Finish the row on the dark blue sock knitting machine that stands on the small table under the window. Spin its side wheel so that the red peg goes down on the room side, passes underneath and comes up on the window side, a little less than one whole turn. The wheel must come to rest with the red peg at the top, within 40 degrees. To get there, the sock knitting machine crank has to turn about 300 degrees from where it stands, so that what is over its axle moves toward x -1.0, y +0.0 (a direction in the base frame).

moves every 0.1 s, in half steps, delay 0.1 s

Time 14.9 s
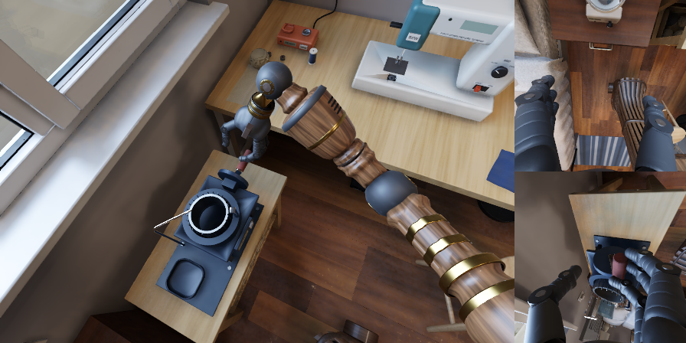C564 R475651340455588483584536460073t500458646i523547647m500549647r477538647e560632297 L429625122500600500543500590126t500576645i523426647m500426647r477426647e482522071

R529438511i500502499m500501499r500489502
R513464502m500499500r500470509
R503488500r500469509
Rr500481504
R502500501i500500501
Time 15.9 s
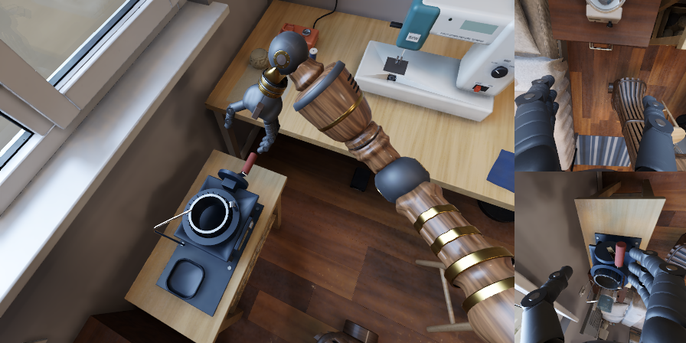C564 R480639343455588483585536460085t500448645i523551647m500551646r477551646e563627300 L429624122500600500543500590126t500576645i523426647m500426647r477426647e482522070

R503498500
R502500501 L499500502
L499500502
hold
hold
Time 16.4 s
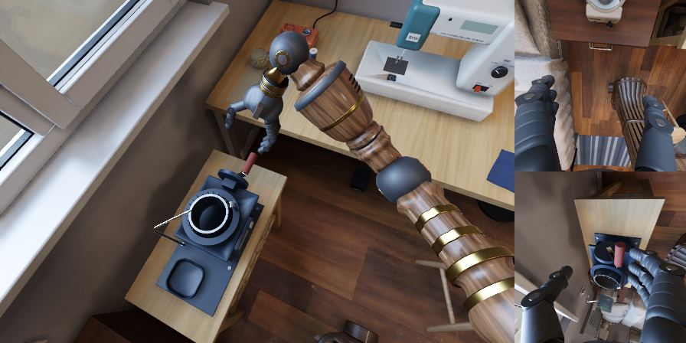C564 R481639343455588483584536460085t500448645i523551647m500551646r477551646e563627301 L429624122500600500543500590126t500576645i523426647m500426647r477426647e482522071

R500498500
hold
R498500499
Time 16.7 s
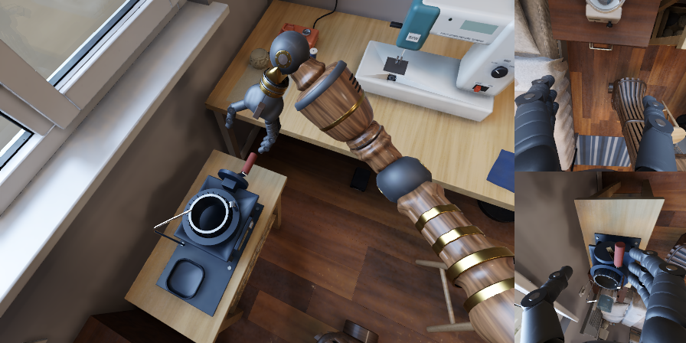C564 R481639343455588484584536460085t500448645i523551647m500551646r477551646e563627301 L429624122500600500543500590126t500576645i523426647m500426647r477426647e482522071

hold
hold
hold
hold
R501498498 L501498498
L501500498
hold
L498500499
hold
hold
R500498500
R500500500
R503500500
hold
hold
hold
hold
R501498498
R502500501
R502500504 L499500502
hold
hold
hold
hold
hold
hold
R500498497
L502498497
hold
R498500499 L498500499
hold
hold
hold
hold
L500500503
hold
hold
R500498500
hold
hold
hold
hold
hold
hold
hold
hold
L499498502
hold
L499500502
hold
hold
hold
hold
hold
R500500497
hold
hold
hold
hold
hold
R503498500
hold
hold
R496500499
hold
hold
hold
hold
hold
hold
hold
hold
hold
hold
hold
hold
R506496499
R503498502
R502502504
hold
R501498498
hold
hold
hold
R498500499
hold
hold
hold
R503498500
hold
hold
hold
hold
R498498499
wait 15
R504498501
hold
R500500500
R497500498
hold
hold
hold
R502500501
R503500502
hold
hold
hold
hold
R500500500
hold
hold
hold
hold
R501496498
R500500500
hold
R502500501
hold
hold
hold
R498500499
done
